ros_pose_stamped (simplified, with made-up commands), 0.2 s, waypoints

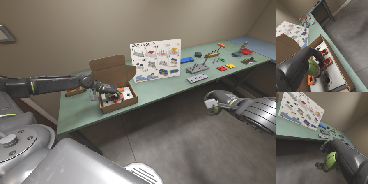R 450 -148 1041, 18 3 -98, 97 14 18, 44, tips 15 17 125, 24 76 126, 7 76 126, -10 41 66, -22 39 59. L 418 351 877, 5 -1 -100, -73 68 -4, 20, tips 15 -30 124, 23 -65 125, 6 -65 125, -10 -43 56, -22 -41 51. Base. Head 24 48. Camera 94 33 1422, 61 27 -75, 41 -91 0
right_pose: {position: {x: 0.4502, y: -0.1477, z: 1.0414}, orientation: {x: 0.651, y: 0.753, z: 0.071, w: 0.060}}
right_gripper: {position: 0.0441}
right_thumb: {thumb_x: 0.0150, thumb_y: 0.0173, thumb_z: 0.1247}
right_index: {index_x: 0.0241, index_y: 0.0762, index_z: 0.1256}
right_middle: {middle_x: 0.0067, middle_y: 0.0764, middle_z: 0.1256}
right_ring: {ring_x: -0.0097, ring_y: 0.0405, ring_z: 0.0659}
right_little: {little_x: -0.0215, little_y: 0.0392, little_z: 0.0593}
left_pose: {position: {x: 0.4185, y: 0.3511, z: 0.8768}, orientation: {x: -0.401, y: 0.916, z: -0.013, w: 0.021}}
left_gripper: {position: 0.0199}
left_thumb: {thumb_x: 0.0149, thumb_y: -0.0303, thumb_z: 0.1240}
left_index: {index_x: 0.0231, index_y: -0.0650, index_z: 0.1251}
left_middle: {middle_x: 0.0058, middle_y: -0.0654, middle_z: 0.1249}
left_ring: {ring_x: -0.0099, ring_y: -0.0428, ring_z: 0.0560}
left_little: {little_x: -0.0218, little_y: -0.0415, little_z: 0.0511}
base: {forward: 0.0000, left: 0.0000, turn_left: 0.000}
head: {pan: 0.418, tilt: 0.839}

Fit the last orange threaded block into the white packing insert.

right_pose: {position: {x: 0.4500, y: -0.1475, z: 1.0415}, orientation: {x: 0.651, y: 0.753, z: 0.071, w: 0.060}}
right_thumb: {thumb_x: 0.0151, thumb_y: 0.0168, thumb_z: 0.1247}
right_index: {index_x: 0.0241, index_y: 0.0763, index_z: 0.1256}
right_ring: {ring_x: -0.0097, ring_y: 0.0405, ring_z: 0.0660}
right_little: {little_x: -0.0212, little_y: 0.0388, little_z: 0.0590}
left_pose: {position: {x: 0.4181, y: 0.3511, z: 0.8770}, orientation: {x: -0.400, y: 0.916, z: -0.014, w: 0.022}}
left_gripper: {position: 0.0049}
left_thumb: {thumb_x: 0.0154, thumb_y: -0.0398, thumb_z: 0.1215}
left_index: {index_x: 0.0231, index_y: -0.0595, index_z: 0.1236}
left_middle: {middle_x: 0.0058, middle_y: -0.0599, middle_z: 0.1229}
left_ring: {ring_x: -0.0100, ring_y: -0.0431, ring_z: 0.0558}
left_little: {little_x: -0.0211, little_y: -0.0407, little_z: 0.0519}
base: {forward: 0.0000, left: 0.0001, turn_left: 0.000}
head: {pan: 0.417, tilt: 0.839}
